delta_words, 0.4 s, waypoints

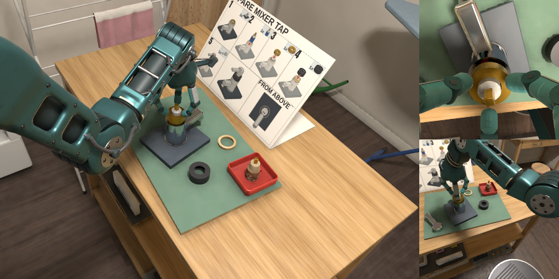R -25 632 688, 0 100 0, -6 0 -100, 39, tips 0 -28 153, 24 14 153, -24 14 153. Base. Camera 778, 7 73 68, 100 -9 0

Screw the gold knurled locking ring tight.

R down 1 near 1 ccw 17 close 1t500500501i499500500m500500500 B500500500
